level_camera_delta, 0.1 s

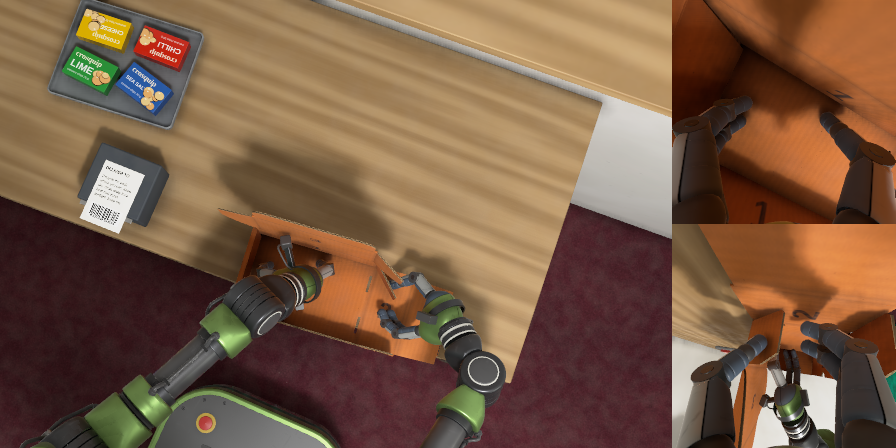R 106 1486 92, -65 70 31, -22 21 -95, 37, tips 0 -28 145, 12 26 147, -12 26 147. L -72 1508 151, -8 95 31, 99 4 15, 79, tips 0 49 145, 12 -42 147, -12 -50 146. Base. Camera 2309, 0 99 15, 100 0 0

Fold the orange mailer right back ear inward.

R452501497500500500499t500501500i500500500m500500500 L495514497499500502484t500491500i500501500m500509501 B500500500
